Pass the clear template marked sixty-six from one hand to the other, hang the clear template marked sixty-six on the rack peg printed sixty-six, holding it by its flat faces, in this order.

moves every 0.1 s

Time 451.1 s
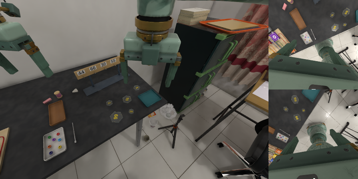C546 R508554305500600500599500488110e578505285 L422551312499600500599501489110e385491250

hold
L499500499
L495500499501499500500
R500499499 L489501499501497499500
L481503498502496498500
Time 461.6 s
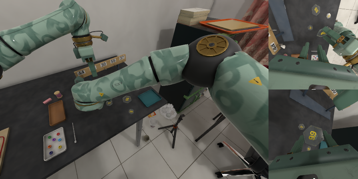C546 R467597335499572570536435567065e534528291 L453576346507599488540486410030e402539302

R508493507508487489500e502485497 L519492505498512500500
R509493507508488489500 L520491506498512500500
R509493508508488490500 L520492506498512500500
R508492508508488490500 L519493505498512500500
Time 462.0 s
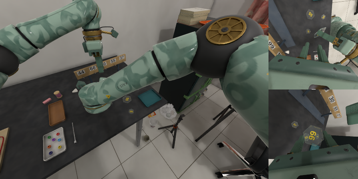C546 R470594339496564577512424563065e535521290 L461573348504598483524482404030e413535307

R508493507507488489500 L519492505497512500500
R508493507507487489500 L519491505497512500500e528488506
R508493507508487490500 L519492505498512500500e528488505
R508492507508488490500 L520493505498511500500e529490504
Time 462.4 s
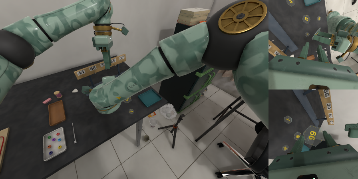C546 R474591343489554583485416553065e537517289 L470569351501597478504478403030e425531310

R507493506508488489500e501486495 L522496504498511500500e532491504
R507493507508488490500e499485494 L524498503498511500500e533494503
R507493506507488490500e501486494 L523504499499508500500
R507494505507489490500e502490496 L521511496
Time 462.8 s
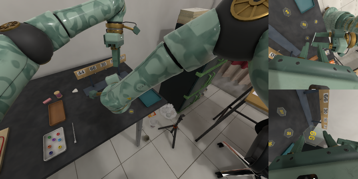C546 R477588346482547587464415538065e537512287 L480569352497597475489474404030e438529311

R505495505506491492500e501493497 L515512495500501500500
R503496503504493495500 L510508496
R502497501 L506504497
R501499500501499499500
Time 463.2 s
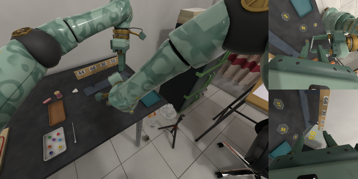C546 R479587348477543587453416529065e538509286 L485573351497597474488474404030e440532311

hold
hold
hold
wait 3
R500498499 L499499499
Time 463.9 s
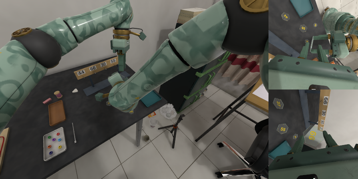C546 R479587348477543587453416528065e538509286 L485573351497597474488474404030e440532311

hold
hold
hold
L499508499
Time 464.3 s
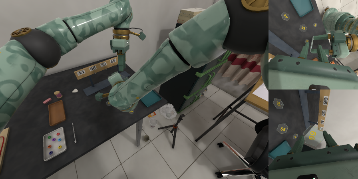C546 R479587348477543587453416528065e538509286 L485573351497597474488474404030e440532311

L497517498
L497521496
L498522495
L499520494
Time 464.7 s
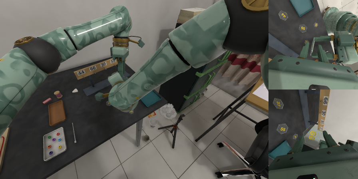C546 R479587347477543587453416528065e538509286 L484580350497597475488474404030e437538312

L499517495
L499510497
hold
hold
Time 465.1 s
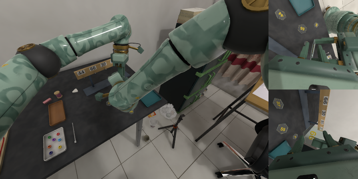C546 R479587347477543587453416528065e538509286 L483587349497597475489474404030e435541312

L501499499500501500470
hold
hold
hold
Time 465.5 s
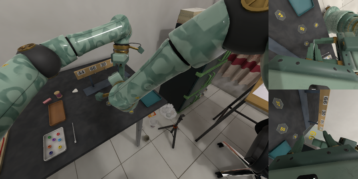C546 R479587348477543588453416528065e538509286 L483586348496597474488474404002e435541312

hold
hold
R499499499500500500519
hold
R500499499
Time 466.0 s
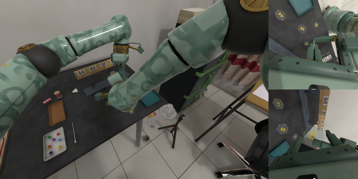C546 R479587348477543587453416528084e538509286 L483586349496597475488474404002e435541312

hold
L500501505500499499500
L499504515501498499500
L493508521502494499500
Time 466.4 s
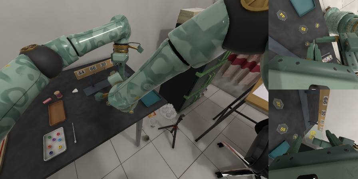C546 R479586348477543587453416528084e538509286 L483587352498597475489474404002e437542312

L484512523505489499500
L476513523506485498500
L473513522507483498500
L473513521507483498500
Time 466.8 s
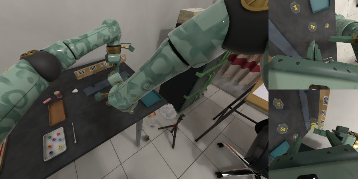C546 R479587348477543587453416528084e538509286 L474593361504598482508481402002e432546312

L473514520507483498500
L472513521507483498500
L472513521507483498500
L473512521507483498500
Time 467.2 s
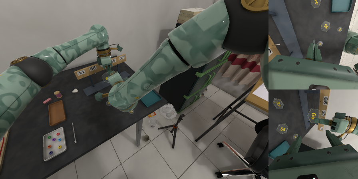C546 R479587348477543587453416528084e538509286 L462599370510599493532490406002e424550310

L473513521507483498500
L473512521507483498500
L473512520506483498500
L477510517506486498500
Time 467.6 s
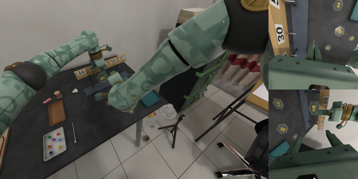C546 R479587348477543587453416528084e538509286 L451605379513599505555497417002e419553309

L483508513505489498500
L489505508503493499500
hold
hold
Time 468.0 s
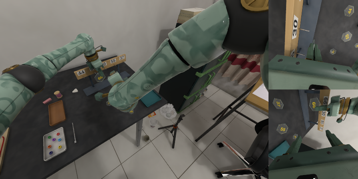C546 R479587348477543587453416528084e538509286 L445607383514598511564500423002e417554308

hold
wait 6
L501499499
hold
hold
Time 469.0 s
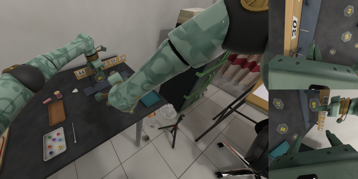C546 R479587348477543587453416528084e538509286 L446607383514598511564500423002e417554308

hold
L496500502
L492502504
L490502504500499500500
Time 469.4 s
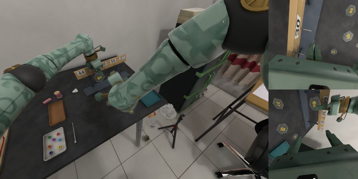C546 R479587348477543587453416528084e538509286 L443608384514598511564499423002e418554308

L490502504
L493501504
L495500504
L497500504
